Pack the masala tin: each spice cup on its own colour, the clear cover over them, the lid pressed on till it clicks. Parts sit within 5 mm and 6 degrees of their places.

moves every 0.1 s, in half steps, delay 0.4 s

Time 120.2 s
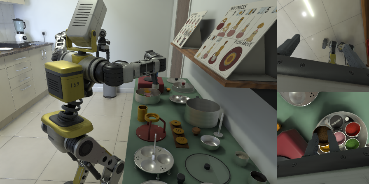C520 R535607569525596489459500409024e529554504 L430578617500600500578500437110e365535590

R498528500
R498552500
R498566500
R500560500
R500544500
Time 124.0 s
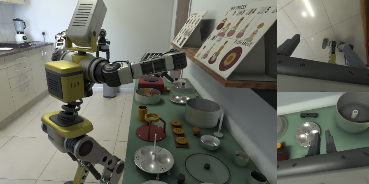C520 R558587532578563507508500400014e546540463 L430578617500600500578500437110e365535590

R505502488500502502500
R510506473500504502500
R520512448500506504500
R526518426498508506500
R531524409499510508500
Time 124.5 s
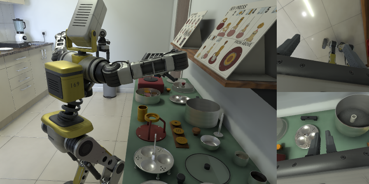C520 R560585529580560509511500401014e547540460 L430578617500600500578500437110e365535590

R533526403499512510500e493522402
R535526403501512512500e484526397
R535524403501514512500e476528402
R535526401499516512500
R533526401499516512500
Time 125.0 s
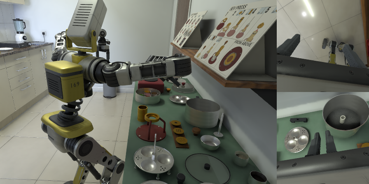C520 R565588514577563504505500400014e548544444 L430578617500600500578500437110e365535590

R535526401501516512500
R535528403503516512500
R535530405503516512500
R535530405501518514500
R537530405501518514500
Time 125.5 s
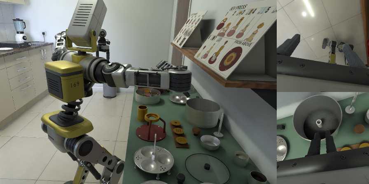C520 R573595490570571495493500400014e541553418 L430578617500600500578500437110e365535590

R539532407503516512500
R539532407503516512500e461526467
R539530409503516512500e468522474
R541530411505516512500e477516484
R543528408505516512500e483508487
